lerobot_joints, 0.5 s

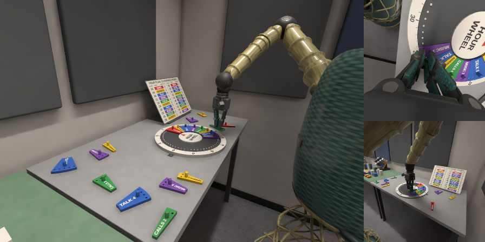R joints 151 46 19 135 -72 -53 -27, 517 -282 87, 0 0 -100, 99 -10 0, 10. Torso joints 560. Camera 353 644 417, 36 -87 -33, -92 -40 5
{"j1.pos": 151.0, "j2.pos": 46.4, "j3.pos": 18.9, "j4.pos": 134.9, "j5.pos": -71.7, "j6.pos": -52.8, "j7.pos": -26.9, "grip.pos": 9, "t1.pos": 559.6}

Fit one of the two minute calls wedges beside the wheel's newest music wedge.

{"j1.pos": 144.7, "j2.pos": 45.3, "j3.pos": 26.9, "j4.pos": 135.4, "j5.pos": -73.4, "j6.pos": -54.0, "j7.pos": -56.5, "grip.pos": 0, "t1.pos": 559.1}
